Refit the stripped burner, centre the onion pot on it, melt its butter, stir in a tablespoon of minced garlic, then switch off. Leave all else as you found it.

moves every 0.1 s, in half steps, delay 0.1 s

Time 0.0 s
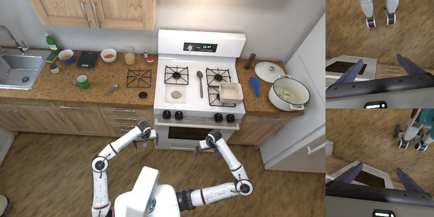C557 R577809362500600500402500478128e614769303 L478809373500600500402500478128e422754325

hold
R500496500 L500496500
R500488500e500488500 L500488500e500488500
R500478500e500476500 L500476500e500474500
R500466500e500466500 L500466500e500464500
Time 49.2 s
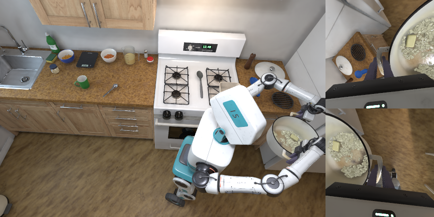C557 R688770338502600506452507412016e627724293 L730770416516593532456536418019e665718445

L498478504 B491500490
R498478501 B496500500
B492500508
B483500516
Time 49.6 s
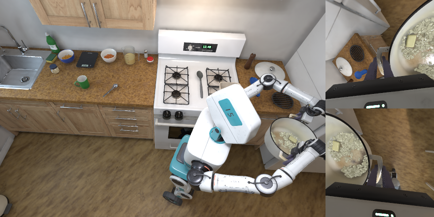C557 R683770336503600506449507414016e619724294 L727770412517593532453536420019e663718444

B473499524
L489472508 B465499532
L490474507502500496500 B457499538
R494474502 B450498544
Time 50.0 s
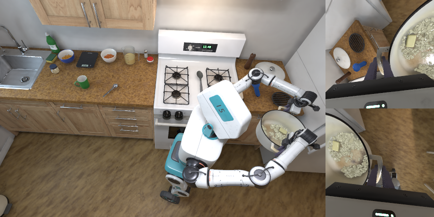C557 R673770352502600506457506410016e614724302 L711770431514593533460536416019e647718455

B444497550
R492474499504500495500 B440497554
B437497558
R495474496 B434496560
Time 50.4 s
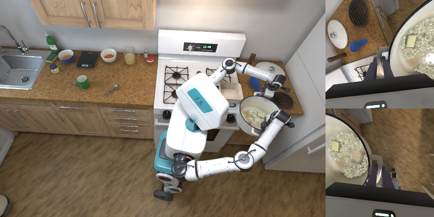C557 R650770379501600506472506404016e601724320 L675770464509593535474536410019e610718476

L496476501 B433496561
B433496561
B434496560
B436496558
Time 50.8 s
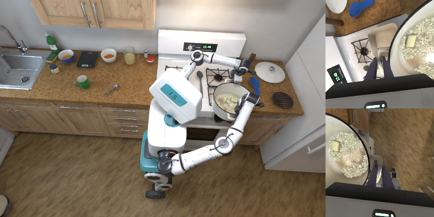C557 R617770406500600506491506401016e580724338 L625770493502593536491536407019e560718493

B440497555
B445498550
B451498545
B457498539
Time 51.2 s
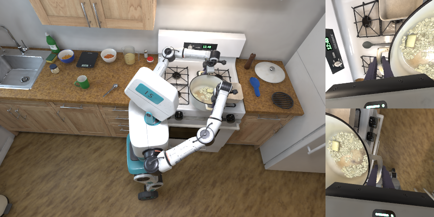C557 R585770423499600506507506400016e559724351 L579770511497593536507536407019e512718500

L501476494 B465499532
B473499525
B482500517
R504478492 L505478497 B491500509
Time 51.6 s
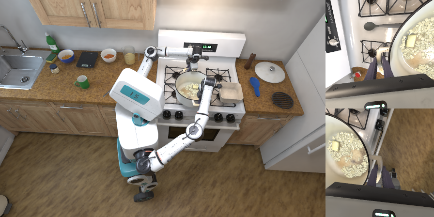C557 R567770430498600506516506401016e546724357 L553770517493593535515536408019e484718500

B498500507
B503500517
R500476497 L497478500 B507500534
L491478504 B510501549
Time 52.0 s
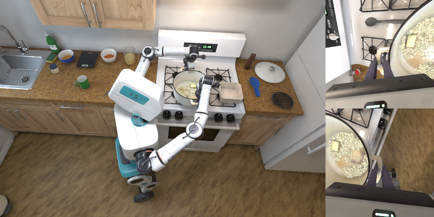C557 R564770434498600506520506402016e545724359 L546770520492593535519536409019e478718500

B511501559
L494478502 B511501562
R497476495 B511500558
B509500548
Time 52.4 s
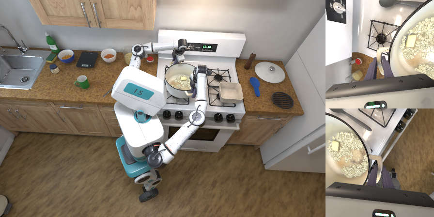C557 R556770456497600505538506408016e550724377 L522770537485593533535536414019e460718504

B506500534
R503474493 B503500517
R503474490 L500476493
R505474489 L504476492
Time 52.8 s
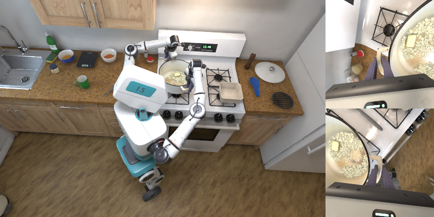C557 R550770465496600505546506411016e552724389 L510770544483593531543536417019e449718505

hold
hold
L494478499
hold
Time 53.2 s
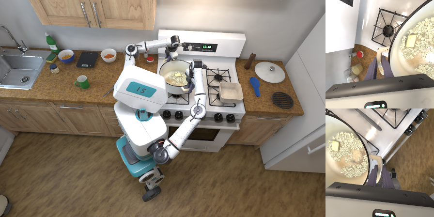C557 R551770464497600505545506411016e553724388 L511770543483593532542536417019e450718505

hold
R503512493503500500500 L504514492502500499500
R509540491 L507542493503500500500
R510550493507500503500 L508550494
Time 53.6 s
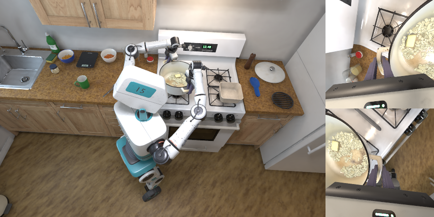C557 R551772464497600505545505411016e554725388 L511772542483593531543536417019e449719506

R508540494 L508540497506500501500
R503536493 L499538496
R498532497 L496534498504500499500
R498520497 L497522500
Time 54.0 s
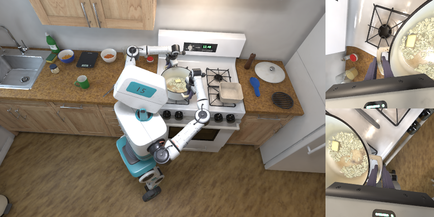C557 R553789463497600505545506411016e560732385 L513789542483593532543536417019e450724508

R500504497507500503500 L500506500
R499494496 L499496498
R499492496 L497492500
R499490498 L497492500
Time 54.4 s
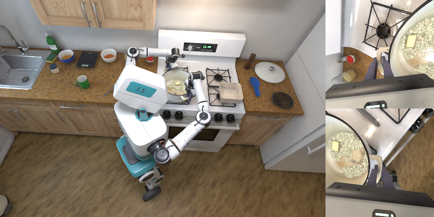C557 R553795463497600506545507411016e562736384 L513795542483593532542536417019e450727509

R499502498506500501511 L497500502504500499510
L498494501504500499508
hold
hold
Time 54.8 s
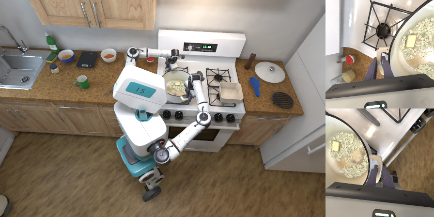C557 R553797463497600507545508411027e562737384 L513797542483593533542537417020e450728509

hold
hold
L498500501
R500500500
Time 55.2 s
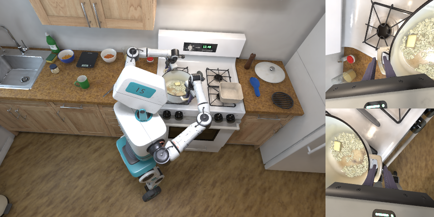C557 R553796463496600508545509411027e563737383 L513796542483593534543538418027e450728509

hold
hold
R500470497 L506466488e504480492
R503440493500498500503 L511434475e510466486
R499432481502492496500 L510422466
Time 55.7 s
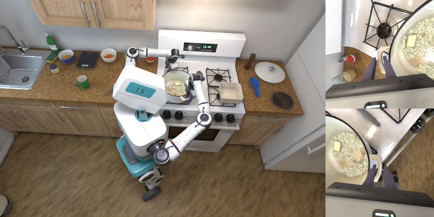C557 R553794463496600508545509411027e563736383 L513793541483593534543538418027e450726508

R493448466503482493510 L506432464498504497520
R486484446505468487500 L498456455490516485500
R480518433509456481508 L486482446480528472539
R475534430511450480500 L479494439476532466500
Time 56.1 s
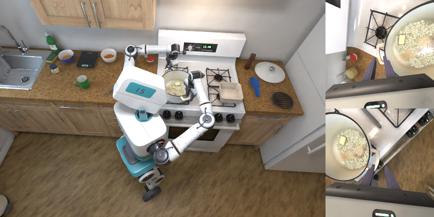C557 R552784455501599511558508419037e566730376 L514779533490594531540533414027e446721507

R474542433511450480506 L476498436476534466540
R478550442512452482500 L476498436476534466536
R481556452516452484506 L478498437477532467500
R483560466525454487500 L485498462486520480500
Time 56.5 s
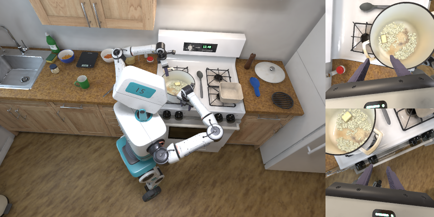C557 R547793441511597523585503447051e575733360 L509778519521597513521508403084e422733509

R483562476531458492505 L496500488
R486568483534460496500
R485572489535460495506 L501500502498500501500
R484570492537458493500 L498500501
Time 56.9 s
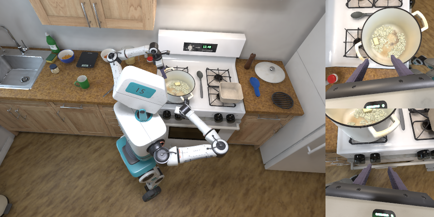C557 R543807435507588547598504479062e582746342 L508778514531595505513501401084e415738508

R485568493537462493506
R488566496541474495500
R489558498542486497507
R493538497532496497500e472568439
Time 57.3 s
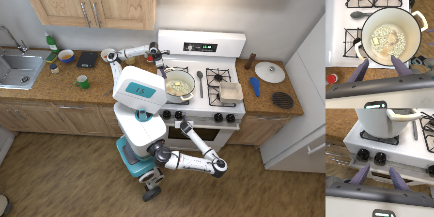C557 R540821434496573568600501505074e580765321 L507778514531595504512500401084e415738508

R497520500520504501500e477546465
R497510502516506501500e471554469
R498510504514504500500e460570465
R497510502514504500500e444584459
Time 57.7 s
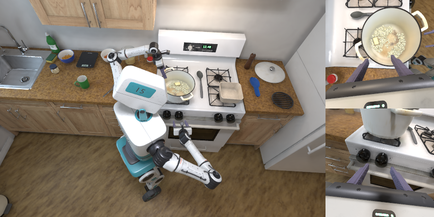C557 R538829434494557582600499507081e574779311 L507778514531595504513500401084e415738508

R498512501514504502500e429588455
R500514500514506502500e420582456
R500516500516506501507e413576461
R499518498520506501500e399574461
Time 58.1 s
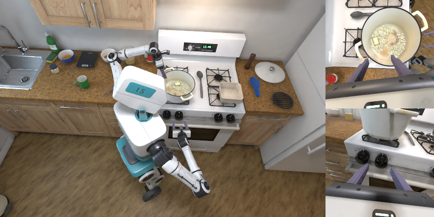C557 R538832434497547588600499504081e560797302 L507778514531595504513500401084e415738508

R499520498523508501500e392564466
R499520498523510501500e401550475
R499520498523510501500e417536483
R499514498516506501500e447520491
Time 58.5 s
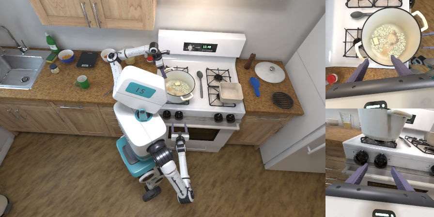C557 R538836434502532595600500498088e538811295 L507778514531595504513500401084e416738508

Re479508498
R500502500
hold
R500500503
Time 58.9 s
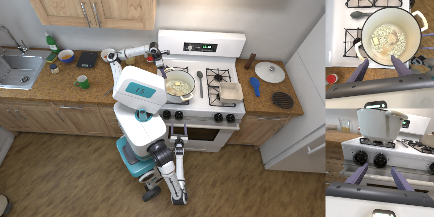C557 R538838433504526597600500496088e532813293 L507778514531595504513500401084e416738508

R501504519
R501510539
R501514550e486532549
R503514552
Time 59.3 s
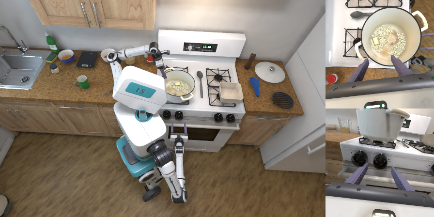C557 R538838436504525597600500496088e532816298 L507778514531595504513501401084e416738508

R502512545499502498500
R502510538e482524540
R502510533500500500500e483520534
R501508529e485516530
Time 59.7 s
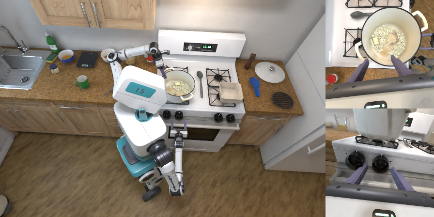C557 R538841447505526596600500495088e528822308 L507778514531595504513501401084e416738508

R500504517e489510520
hold
hold
R500500500500500500481
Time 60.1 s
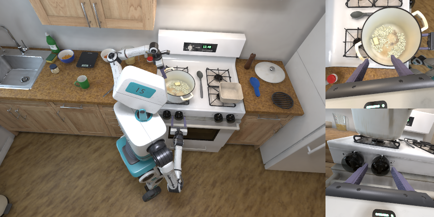C557 R539842452505526597600500495088e526824312 L507778514531595504513500401084e416738508

hold
hold
hold
hold
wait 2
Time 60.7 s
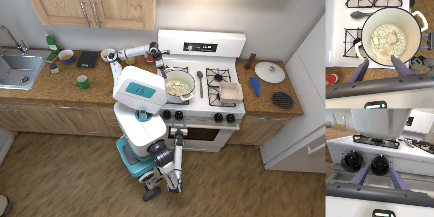C557 R539843452505526597600499495074e526824313 L507778514531595504513500401084e416738508

R497500500500500500493
R497500500500500500504
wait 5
R496494491491500501500e483504500
R496484483480500502500e469510505
R494474477472500502500e478510513
R494464477472500502500e497506524
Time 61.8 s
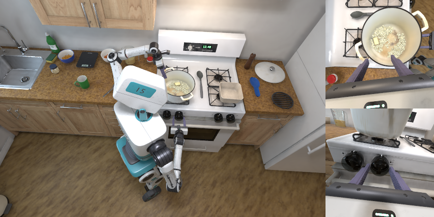C557 R539842451505535594600499495074e523825314 L507778514531595504513500401084e416738508

R494456485473502507500
R494454492473504510500e532502558
R496452501474504509500e543496578
R495452511475506506500
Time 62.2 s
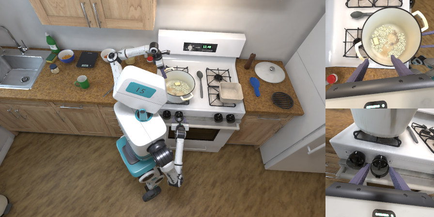C557 R539835447503559581600498498074e529826324 L507778514531595504513500401084e416738508

R497452520473504504500
R495458528472502502514e550464612
R497466534471502501500e558448609
R497470537474500501500e553442595
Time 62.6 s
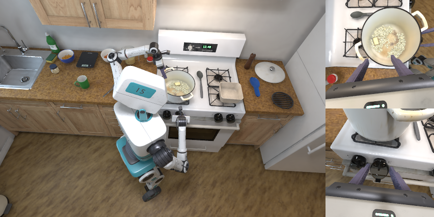C557 R539827448503578563600499495074e539821347 L507778514531595504513501401084e416738508

R497482527486500500500e528462556
Re509490513
hold
hold
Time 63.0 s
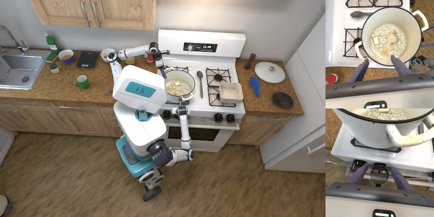C557 R539823454503585552600500495088e546813360 L507778514531595504513500401084e415738508

R500500500500500500500
hold
hold
R501502463512500499500e520510434
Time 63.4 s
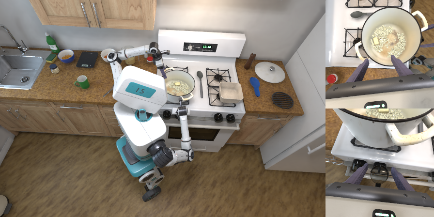C557 R539823453503585553600500495088e546813360 L507778514531595504513500401084e416738508

R498508425524500500500e518526370
R496512407529500499500e491532339
R497514416532500500491e467522332
R496524446537500501500
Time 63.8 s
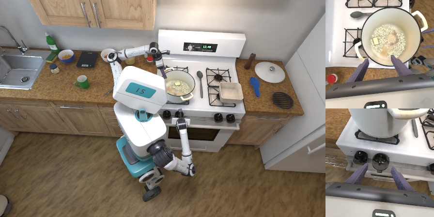C557 R538825438504574567600500495088e547818337 L507778514531595504512500401084e416738508

R499534474543500499481
R499540491549500497500e413490363
R499542498552500497463e409488396
R500538514555500498500e435492443
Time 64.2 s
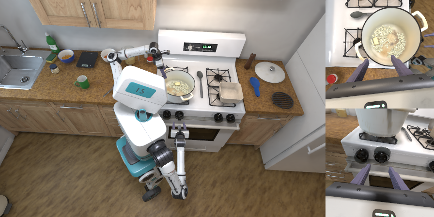C557 R537833432503548588600500496059e533818302 L507778514531595504513500401084e415738508

R503532535555500498479e486500490
R507526554552502497500
R509520565548504498500
R507510559532502500500
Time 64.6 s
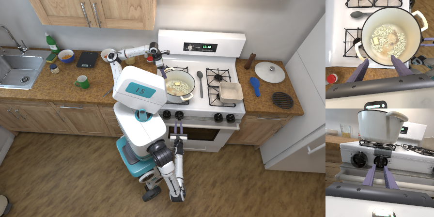C557 R538841441504510599600500496030e529817298 L507778514531595504513500401084e415738508

R504500551513500498500
R501496546
R501498543
R502500530498500501500
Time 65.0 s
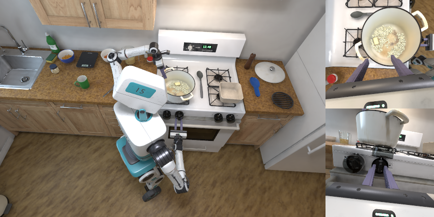C557 R539841452505499600600499495030e536820311 L507778514531595504513501401084e416738508

R502498516498500501470
R499500506
hold
R500500500
